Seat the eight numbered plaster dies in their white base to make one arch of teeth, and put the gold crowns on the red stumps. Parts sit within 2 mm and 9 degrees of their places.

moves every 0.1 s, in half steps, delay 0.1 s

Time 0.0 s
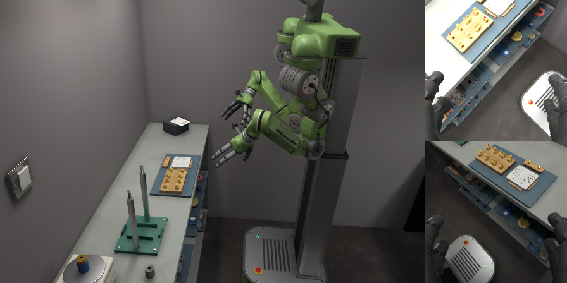C529 R530680631451573453437507577126t518426647i518574647m482574647r482426647e609673615 L520680538458584535579515559126t518574647i518426647m482426647r482574647e603669547

hold
R500494500 L500494500
R500482500e500482500 L500482500e500482500
R500470500e502466499 L500470500e501468502
R500468500e503464497 L502468499e501464502
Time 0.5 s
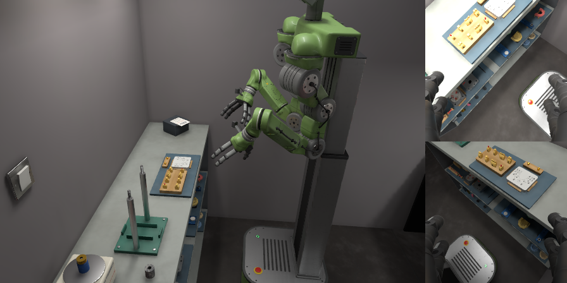C529 R530678631451573453437507577126t518426647i518574647m482574647r482426647e609672615 L520679538458584535579515559126t518574647i518426647m482426647r482574647e603668546

R503480500e502480499 L502480499e501478502
hold
R500500500
hold
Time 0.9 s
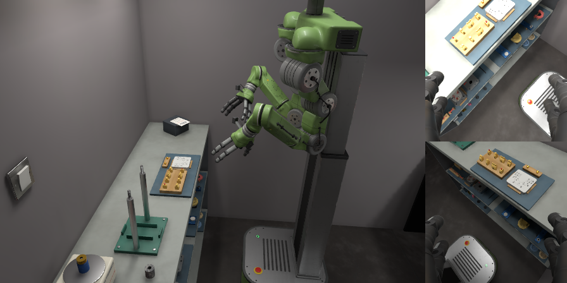C529 R530674631451573453437507577126t518426647i518574647m482574647r482426647e609667615 L520674538458584535579515559126t518574647i518426647m482426647r482574647e604663547

hold
L500500500t500499500i500501500m500501500r500499500
R498506510507498502500t500506500i500494500m500494500r500506500 L495506497502500499500t500494500i500506500m500506500r500494500
R494514521515498503500t500512500i500489500m500489500r500511500e503494500 L489514493502500496500t500488500i500512500m500512500r500488500
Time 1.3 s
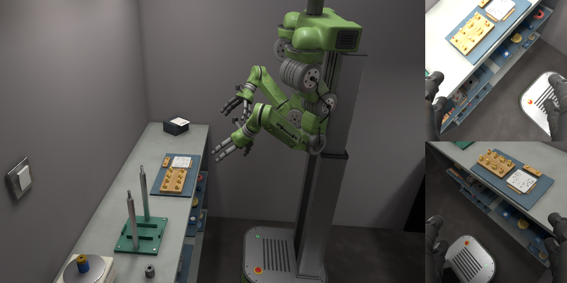C529 R530674631451574453437507577126t518426647i518574647m482574647r482426647e609667615 L520674538458584535579515559126t518573647i518427647m482427647r482573647e603663547

R490524535525496502500t500511500i500489500m500489500r500511500 L480526489503500492500t500489500i500512500m500512500r500488500
R486530549535494504500t500509499i500489499m500489499r500511499 L471536485505500490500t500491500i500511500m500511500r500489500
R482534562544490505500t500506500i500489500m500489500r500511500 L463544482507500489500t500494500i500511500m500511500r500489500
R480534572551488504500t500505500i500489500m500489500r500511500 L459548477507500486500t500495500i500511500m500511500r500489500
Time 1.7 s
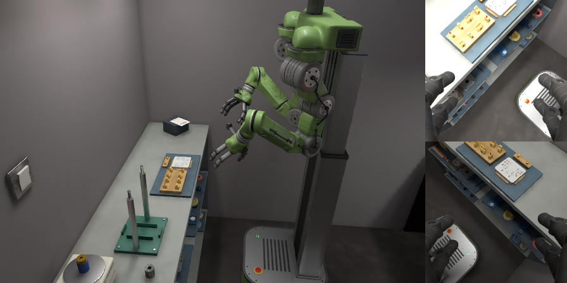C529 R528679639451579464434493575106t518439647i518561647m482561647r482439647e609666616 L516680536463585537580509559105t518561647i518440647m482440647r482560647e599664544

R481530579555486503500t500506500i500488500m500488500r500512500 L459552467503498485500t500495500i500511500m500511500r500489500
R481524579556486504500t500507500i500489500m500489500r500511500 L460554453495494485500t500493500i500511500m500511500r500489500
R481516579555484503500t500508500i500489500m500489500r500511500 L464558436487492485500t500492500i500509500m500509500r500491500
R480510578557484502500t500508500i500488500m500488500r500512500 L468562420479492484500t500491500i500505500m500505500r500495500
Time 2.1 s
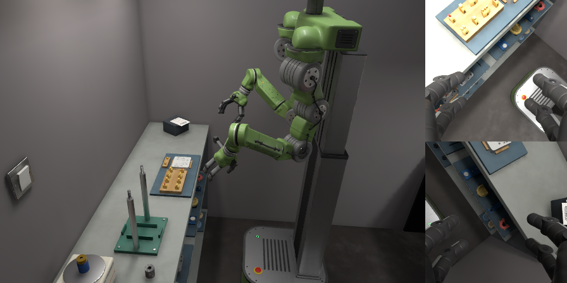C529 R524686655451586491428465560084t518447647i518547647m482547647r482453647e608668618 L508691529471588539580499561085t518554647i518453647m482453647r482547647e588667538

R480502575558482500500t500508500i500488500m500488500r500512500 L472560403472492482500t500491500i500503500m500503500r500497500
R479496574558482500500t500509500i500488500m500488500r500512500 L479558392466490482500t500501500i500504500m500504500r500496500
R477488572557482499500t500509500i500488500m500488500r500512500 L487552387463492479500t500493500i500518498m500518498r500482498
R476482568557480499500t500511500i500488500m500488500r500512500 L493544387463494479500t500499500i500501500m500501500r500499500
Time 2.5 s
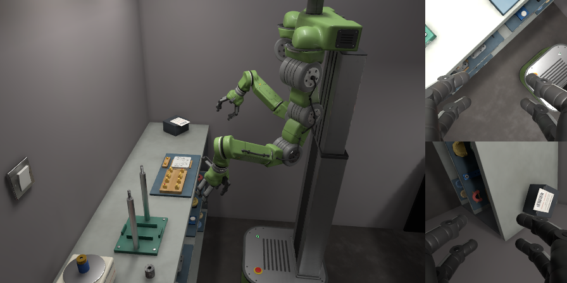C529 R518686674449583522421445527058t518458647i518532647m482532647r482468647e607669621 L501706506484597518575501566070t518546647i518460647m482460647r482540647e577668532

R475476563558480497500t500512500i500489500m500489500r500511500 L500532389462496480500t500496500
R473470557557480496500t500512500i500494500m500494500r500506500 L508520393460498481500t500498500
R472464553557480496500t500512500i500496500m500496500r500504500 L516506396459500483500t500499500
R469460547557478496500t500503499i500494498m500494498r500506498 L522496400457500484500i500498500m500498500r500502500
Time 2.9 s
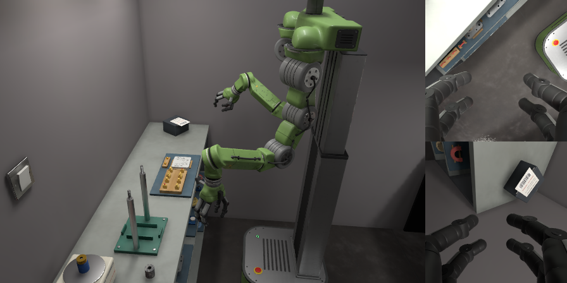C529 R512681688446571546418444491032t518472647i518521647m482521647r482479647e606669623 L502712482499600492575507566065t518541647i518460647m482460647r482540647e568667527

R467456541559478495500t500510497i500483494m500483494r500517494 L529484404456500485500
R466450534559478495500t500504500i500501500m500501500r500499500 L533472409456502485500
R465446527559480495500t500507498i500494498m500494498r500506498 L534464413456504485500
R463444518559480495500t500500502i500509503m500509503r500491503 L533458416456504485500
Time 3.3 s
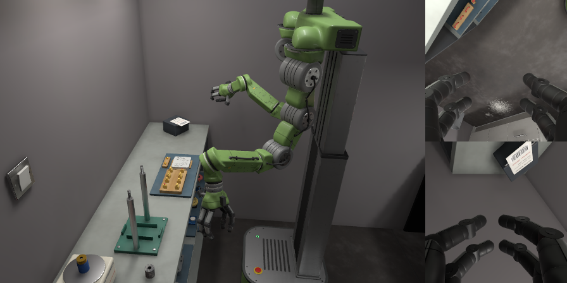C529 R505671696440550562420458457016t518481646i518513644m482513644r482487644e605670625 L508709462509592463577517562066t518541647i518459647m482459647r482541647e566667525

R461442510560478493500t500499501 L534452420457504484500
R460442503557478493500 L534448426459504483500
R465446496552482493500 L529448436463504484500
R469454492543484495500 L524452448469504485500
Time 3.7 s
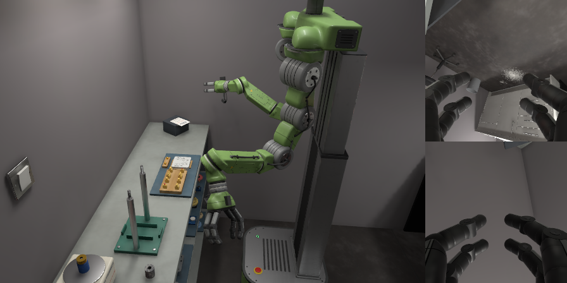C529 R496658698432526569427486433022t518481647i518519646m482519646r482481646e604670626 L515699444518577438581525553066t518541647i518459647m482459647r482541647e566667525

R478466493533488498500 L518460463477502488500
R486478493523492499500 L513472478484502493500
R496490495 L507484489
R502496499503498500500 L504496499496500498500
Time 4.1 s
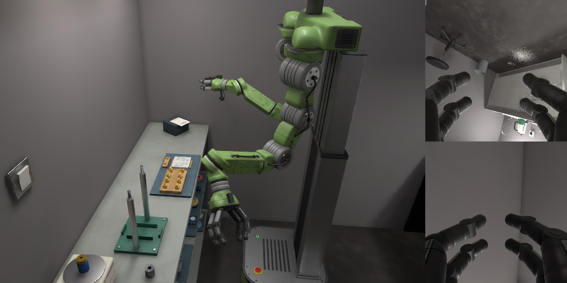C529 R491652696428513568432503427023t518480647i518519647m482519647r482481647e603671627 L518692437521565427584526548066t518541647i518459647m482459647r482541647e566667525

L503498500
hold
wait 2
R504500502 L504498502
R505500503
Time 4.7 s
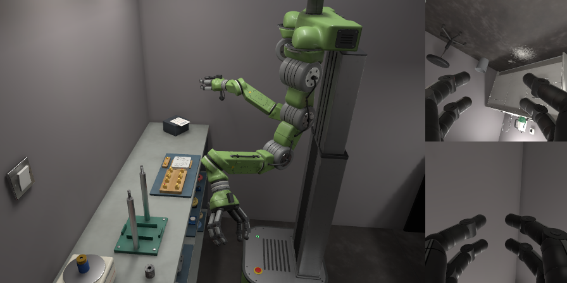C529 R491652696427513567432503426023t518480647i518519647m482519647r482481647e603671627 L518691437522564427584526548066t518541647i518459647m482459647r482541647e566667525

hold
hold
hold
R501498502
R500494500506500500500
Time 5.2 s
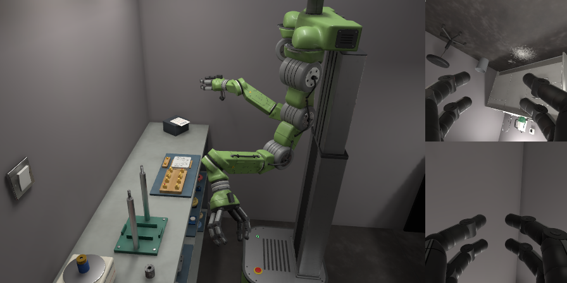C529 R491652697427513567432503426023t518480647i518519647m482519647r482481647e604671627 L518691437522564427584526548066t518541647i518459647m482459647r482541647e567667525

R497488500513498500500
R490482498521494497500
R486474496530492495500
R484468490539492493500
